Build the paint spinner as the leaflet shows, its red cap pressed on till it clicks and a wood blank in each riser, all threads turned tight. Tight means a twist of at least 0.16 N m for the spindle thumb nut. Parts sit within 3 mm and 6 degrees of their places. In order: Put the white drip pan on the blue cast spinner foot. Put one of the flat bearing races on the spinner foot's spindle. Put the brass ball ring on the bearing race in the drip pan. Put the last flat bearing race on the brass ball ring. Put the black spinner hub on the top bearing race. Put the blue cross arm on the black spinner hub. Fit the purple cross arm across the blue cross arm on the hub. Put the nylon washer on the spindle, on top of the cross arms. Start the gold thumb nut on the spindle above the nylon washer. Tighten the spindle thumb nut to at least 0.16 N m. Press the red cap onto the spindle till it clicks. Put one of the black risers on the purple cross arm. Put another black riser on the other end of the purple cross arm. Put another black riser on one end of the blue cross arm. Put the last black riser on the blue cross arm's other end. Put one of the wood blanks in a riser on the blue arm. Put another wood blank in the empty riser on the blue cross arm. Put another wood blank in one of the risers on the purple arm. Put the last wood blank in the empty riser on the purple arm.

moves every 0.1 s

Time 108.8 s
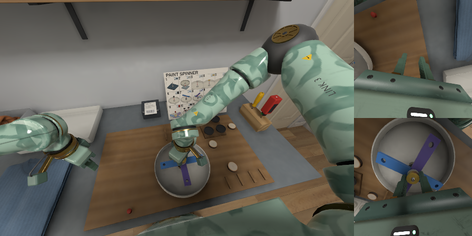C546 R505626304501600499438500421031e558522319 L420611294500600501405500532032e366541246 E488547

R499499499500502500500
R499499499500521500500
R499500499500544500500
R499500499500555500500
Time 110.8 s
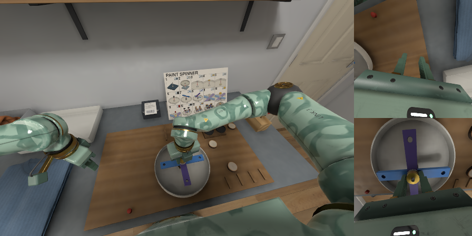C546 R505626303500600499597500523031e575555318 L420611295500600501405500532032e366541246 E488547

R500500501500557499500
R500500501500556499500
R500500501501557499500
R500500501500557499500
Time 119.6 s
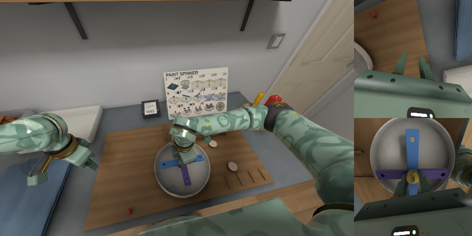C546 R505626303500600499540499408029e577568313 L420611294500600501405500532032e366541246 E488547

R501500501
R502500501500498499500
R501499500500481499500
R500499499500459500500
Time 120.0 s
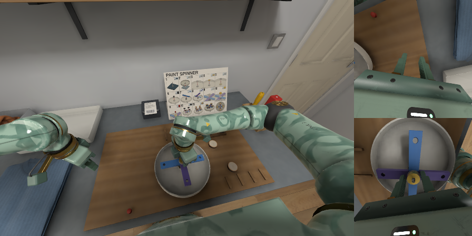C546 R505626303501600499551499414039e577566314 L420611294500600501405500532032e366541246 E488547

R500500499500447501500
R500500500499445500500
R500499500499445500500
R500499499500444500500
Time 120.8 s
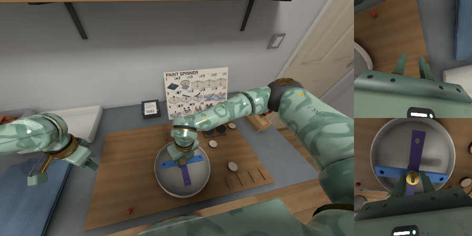C546 R505626303501600499579500561039e573550319 L420611294500600501405500532032e366541246 E488547

R499499499499445500500
R500499499499445501500
R500499500500445501500
R500500500500445500500
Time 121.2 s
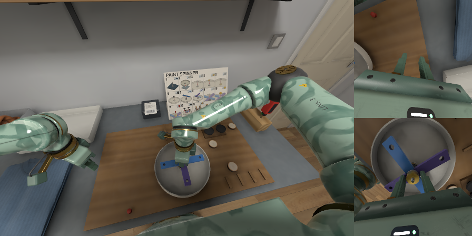C546 R505626303500600499506501600039e570542320 L420611294500600501405500532032e366541246 E488547

R500500499500445500500
R500499499500445500500
R500499499499444500500
R500499500499444500500
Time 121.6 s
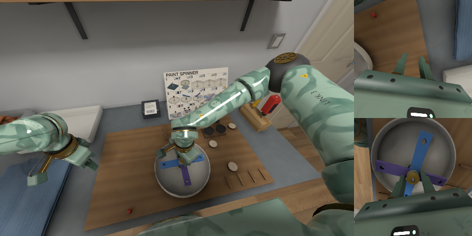C546 R505626303501600499428501570039e566535320 L420611294500600501405500532032e366541246 E488547

R500499500500445501500
R500500499500445501500
R500500499499445500500
R500499500500447499500
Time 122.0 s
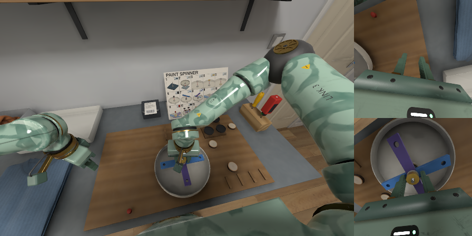C546 R505626303500600499400500492039e562528320 L420611294500600501405500532032e366541246 E488547

R500499500500464500500
R500499500500486500500
hold
hold
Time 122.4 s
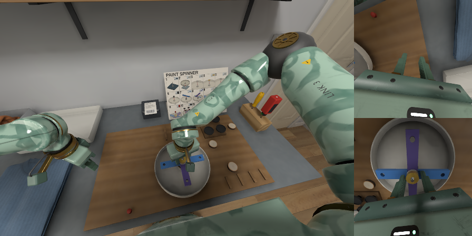C546 R505626304501600499408500460039e560525320 L420611294500600501405500532032e366541246 E488547

R500500499500500500479
hold
hold
hold
hold
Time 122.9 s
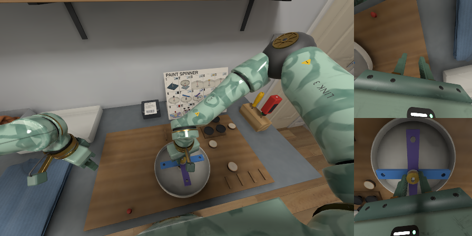C546 R505626303501600499408500460029e560525320 L420611294500600501405500532032e366541246 E488547

hold
R499500499500502500500
R499500499500520500500
R499500499500544500500e508509502
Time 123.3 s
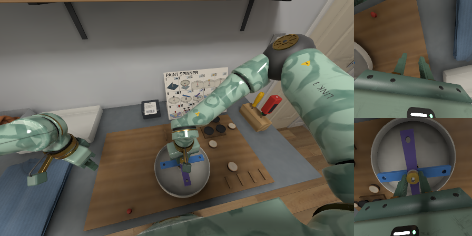C546 R505626303501600499402501481029e561526320 L420611294500600501405500532032e366541246 E488547

R499500499500556500500
R499500499500558500500
R499500499500558500500
R499500500500558500500
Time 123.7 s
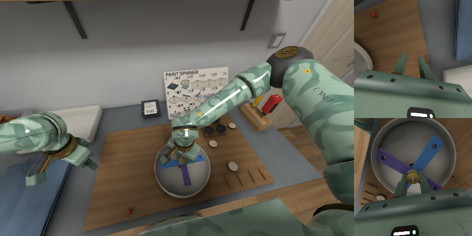C546 R505625303500600499423501564029e565532320 L420610294500600501405500532032e366541246 E488547

R499500500500559500500
R499500500500559499500
R499500500500559499500
R499500500500559500500
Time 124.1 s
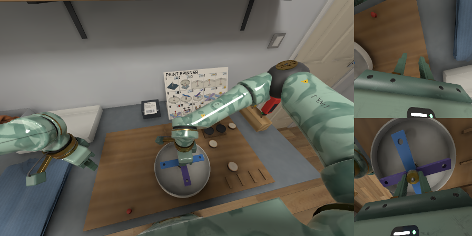C546 R505625303500600499502501600029e570540320 L420610294500600501405500532032e366541246 E488547

R499500500500559500500
R499500500500559499500
R499500500500559499500
R499500501501558500500
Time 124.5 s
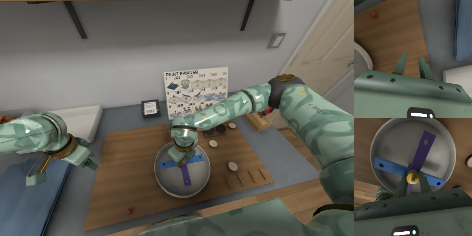C546 R505625303500600499579501561029e573548319 L420610294500600501405500532032e366541246 E488547

R500500501501558500500
R500500501501559500500
R500500501501560499500
R500500501501557499500
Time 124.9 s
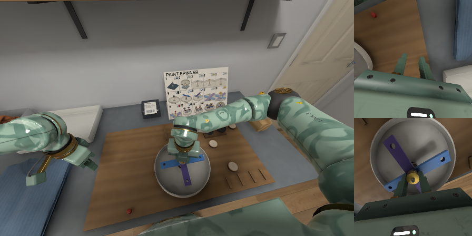C546 R505625303500600499597500476029e576557317 L420610294500600501405500532032e366541246 E488547

R500500501500547499500
R500500501500535499500
R500500501500529499500e500505497
R501500501500526499500
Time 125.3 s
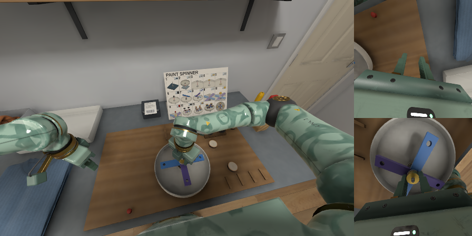C546 R505626303500600499571499430029e577563315 L420611294500600501405500532032e366541246 E488547

R501500501500517499500
R501500501500507499500
hold
hold
R501500501500500499500
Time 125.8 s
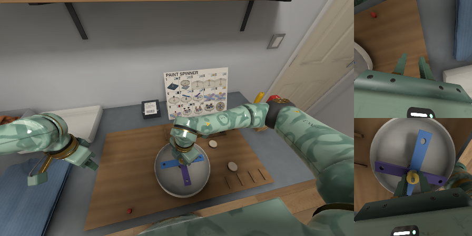C546 R505626303500600499563499422029e577565314 L420611295500600501405500532032e367541246 E488547

R501500501500503499500
R501500501500513499500
R501500501500522499500
R501500501500526499500
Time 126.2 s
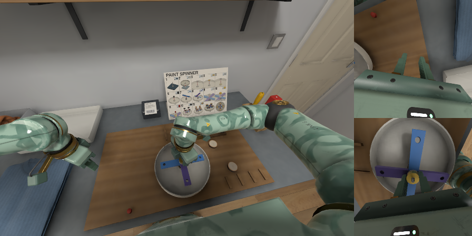C546 R505626303500600499547499412029e578567314 L420611294500600501405500532032e367541246 E488547

R501500501500525499500
R501500501500515499500
R501500501500505499500
hold
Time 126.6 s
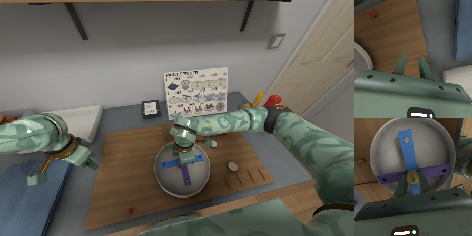C546 R505626303500600499524499403029e578569313 L420611295500600501405500532032e367541246 E488547

hold
R500500500500500500500
hold
hold
hold
R500500500500500500500
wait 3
R500500500500500500510
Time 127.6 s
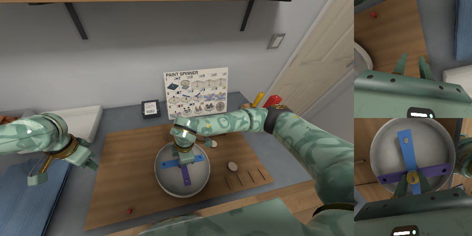C546 R505626303500600499523499403030e578569312 L420611294500600501405500532032e366541246 E488547

hold
R501500501500499499500
R501499500
R500499499500495500500
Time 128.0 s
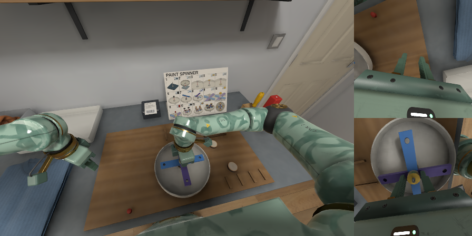C546 R505626303501600499525499403039e577569313 L420611294500600501405500532032e367541246 E488547

R500500499500479500500
R500500500500463500500
R500499500500456500500
R500499499499455500500
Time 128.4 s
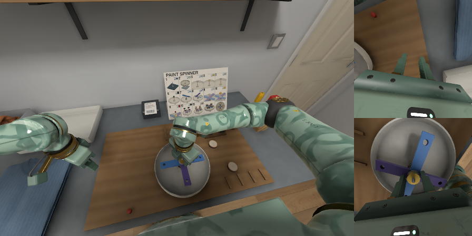C546 R505626303501600499573499432039e577564315 L420611294500600501405500532032e367541246 E488547

R500499499499454500500
R500499500500459500500
R500499500500477500500
R500500499500493501500
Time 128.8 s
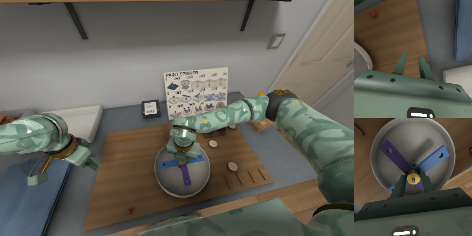C546 R505626304501600499596499473039e576559317 L420611294500600501405500532032e367541246 E488547

hold
hold
R500499500500500500479
hold
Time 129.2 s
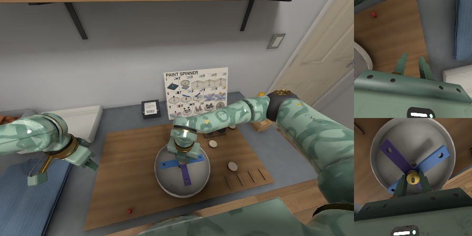C546 R505626303500600499596500473031e576559316 L420611294500600501405500532032e366541246 E488547

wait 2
R500499500500501500500
hold
R500500500500504500500
R500500500500514500500
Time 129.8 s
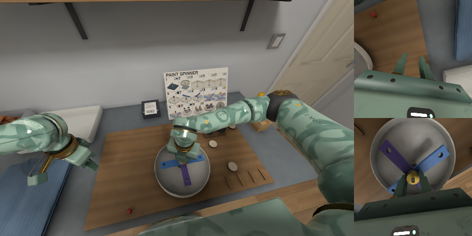C546 R505626303500600499595500470031e576559316 L420611294500600501405500532032e366541246 E488547

R500500500500524500500
R500500500500527500500
R500500500500524500500
R500499500500514500500
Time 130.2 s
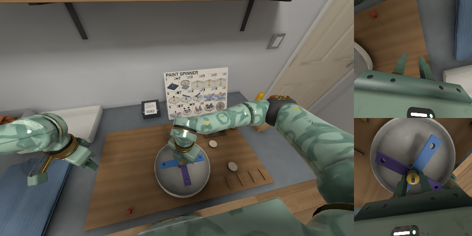C546 R505626303500600499578499438031e577563315 L420611294500600501405500532032e366541246 E488547

hold
hold
R500500500500501500500
R500500500500504500500
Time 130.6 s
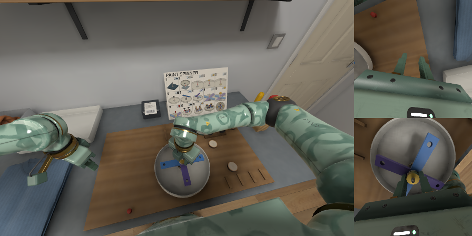C546 R505626303500600499575499434031e577563315 L420611294500600501405500532032e366541246 E488547

R500500500500513499500
R500500500500522499500
R500500500500527500500
R500500501500526500500
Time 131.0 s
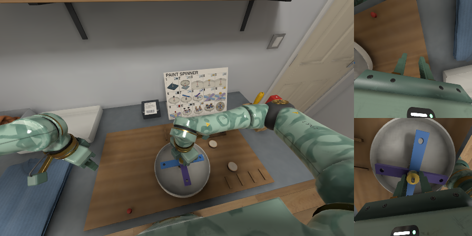C546 R505626303500600499553499415031e577566314 L420611294500600501405500532032e366541246 E488547

R500500501500515500500
R500500501500505500500
hold
hold
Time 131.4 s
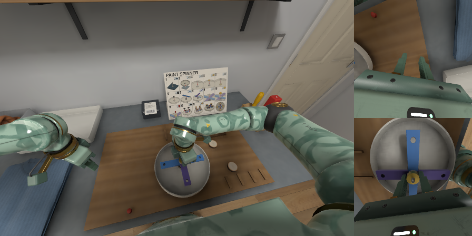C546 R505626303500600499541499409031e577568313 L420611295500600501405500532032e366541246 E488547

R500500501500501500500
R500500501500503500500
R500500501500512500500
R500500501500522500500
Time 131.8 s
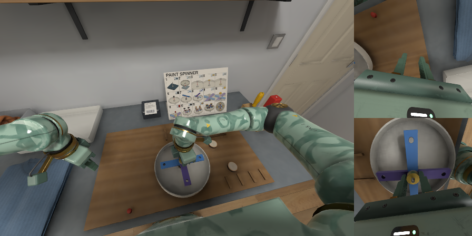C546 R505626303500600499532499405031e578569313 L420611295500600501405500532032e366541246 E488547

R500500501500527500500
R500500501500525500500
R500500501500515500500
hold
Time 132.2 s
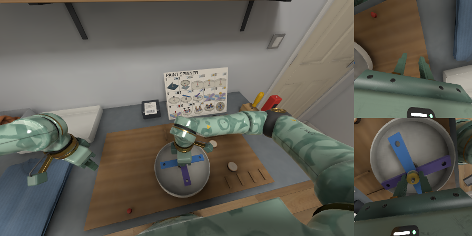C546 R505626303500600499499499400031e578572311 L420611295500600501405500532032e366541246 E488547

hold
R500500500
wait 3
R500500500500500500510
R500500500500500500508
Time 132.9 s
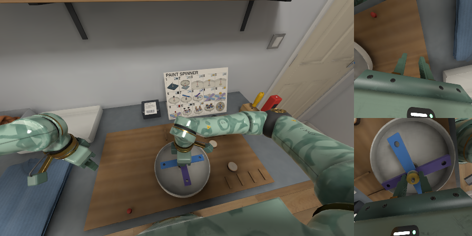C546 R505626303500600499498499400036e578572311 L420611294500600501405500532032e366541246 E488547

R500500501
hold
R501499499500499500500
R501499499500484500500
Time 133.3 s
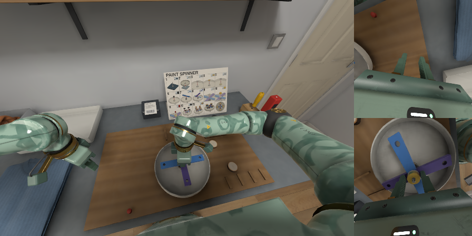C546 R505626303500600499499499400039e578572311 L420611294500600501405500532032e366541246 E488547

R500499500500466500500
R500499500500457500500
R500500499500455500500
R500500499500455500500
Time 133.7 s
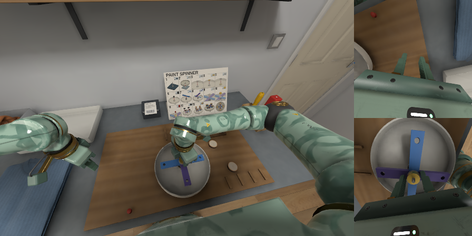C546 R505626303500600499556499417039e577566314 L420611294500600501405500532032e367541246 E488547

R500499500499456500500
R500499500499471500500
R500499500500489500500
hold
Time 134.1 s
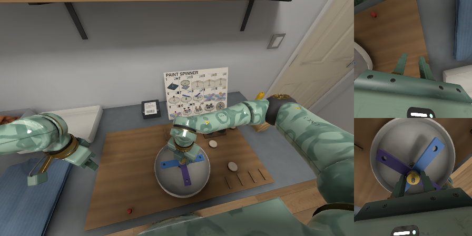C546 R505626304501600499586499449039e577562315 L420611294500600501405500532032e367541246 E488547

R500500499
R500500499500501500479
hold
hold
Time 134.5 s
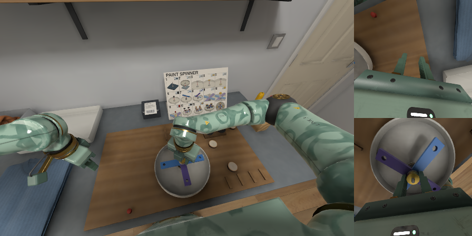C546 R505626303501600499586499449030e577562315 L420611294500600501405500532032e366541246 E488547

hold
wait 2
R500500500500502500500
R500500500500511500500
R500500500500522500500
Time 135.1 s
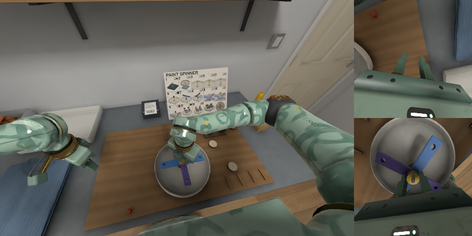C546 R505626303501600499579499439030e577563315 L420611294500600501405500532032e366541246 E488547

R500500500500527500500
R500500500501526500500
R500499500500518500500
hold
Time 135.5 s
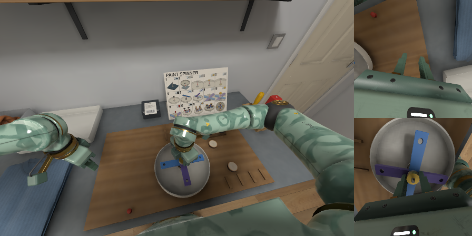C546 R505626303501600499556498417030e577566314 L420611294500600501405500532032e366541246 E488547

hold
R500500500500501500500
R500500500500503500500
R500500500500513500500
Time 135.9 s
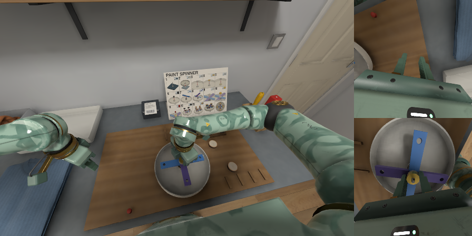C546 R505626303501600499552498414030e577567314 L420611294500600501405500532032e366541246 E488547

R500500500501523500500
R500500500501526500500
R500500500500525500500
R500500501500515500500
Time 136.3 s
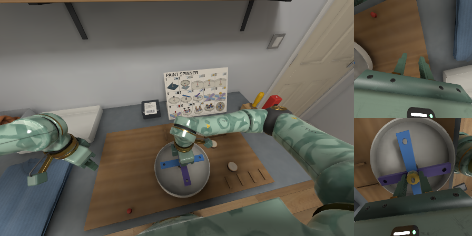C546 R505626303501600498520498402030e578570312 L420611294500600501405500532032e366541246 E488547

R500500501501505500500
hold
hold
R500500500500500500500
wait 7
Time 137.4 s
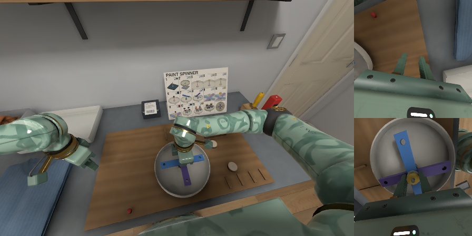C546 R505626303501600499515498401030e578571312 L420611294500600501405500532032e366541246 E488547

R500500500500500500510
R500500500500500500509
R500499500500499500500
R500499500500487500500
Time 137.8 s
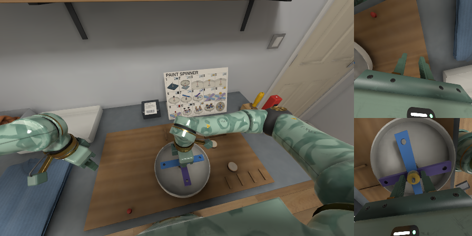C546 R505626303501600499518498402040e578571312 L420611294500600501405500532032e366541246 E488547

R500500500500469500500
R500500500500458500500
R500499499500455500500
R500499499500455501500
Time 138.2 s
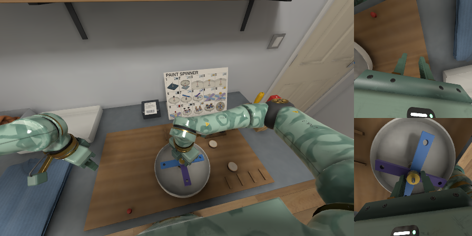C546 R505626303501600499573499432039e577565314 L420611294500600501405500532032e367541246 E488547

R500499500500455501500
R500499500500468500500
R500499499500486500500
R500500499500497500500
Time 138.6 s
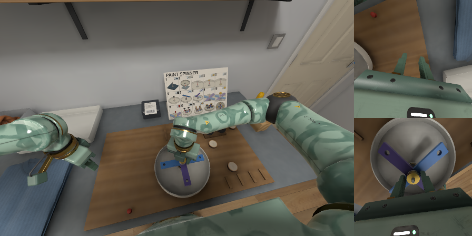C546 R505626303500600499593499464039e576560316 L420611294500600501405500532032e367541246 E488547

hold
R500500500500500500478
hold
hold
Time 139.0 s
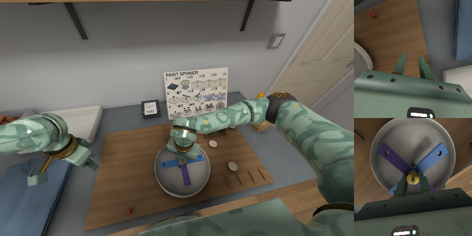C546 R505626303500600499593499464029e576560316 L420611294500600501405500532032e366541246 E488547

R500499500
hold
R500499500500501500500
R500499500500502500500
R500499500500509500500
R500499500500519500500
